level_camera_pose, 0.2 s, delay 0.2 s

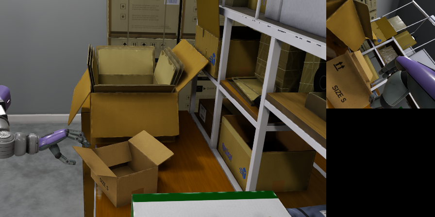R -244 585 1036, 76 65 7, 51 -65 57, 54, tips 15 13 122, 21 83 123, 4 81 123, -12 83 120, -28 84 106. Camera 766, 2 37 93, 100 -6 0
R439646509576565507551435557054t500500500i500500500m500500500r500500500l500500500

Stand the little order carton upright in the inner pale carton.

R443655513575565505552436556044t500504500i500493500m500492500r500492500l500497501
